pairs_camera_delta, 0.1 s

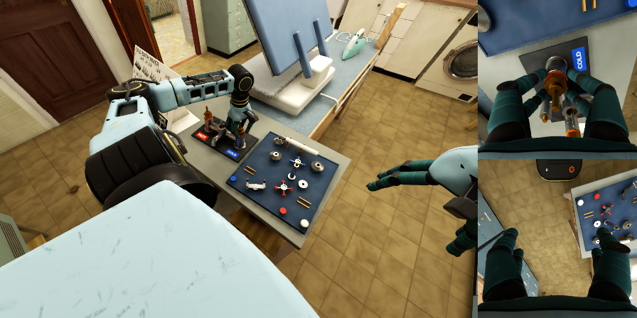R 302 83 315, 0 60 80, -59 -65 48, 112, tips 19 -66 131, 19 66 131, -19 66 131, -19 -66 131. L 3 -114 745, 0 60 80, -78 50 -37, 28, tips 19 22 131, 19 -22 131, -19 -22 131, -19 22 131. Base. Head 54 53. Camera 635, 0 -59 -80

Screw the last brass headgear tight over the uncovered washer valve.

R: position x=+0 y=+0 z=+0 | L: position x=-1 y=+0 z=+0 rotation rx=-0.1 ry=-22.1 rz=-29.9 thumb thumb_x=+0 thumb_y=+0 thumb_z=+0 index index_x=+0 index_y=+0 index_z=+0 middle middle_x=+0 middle_y=-1 middle_z=+0 ring ring_x=+0 ring_y=+0 ring_z=+0 | base forward=+0 left=+0 turn_left=+0.0
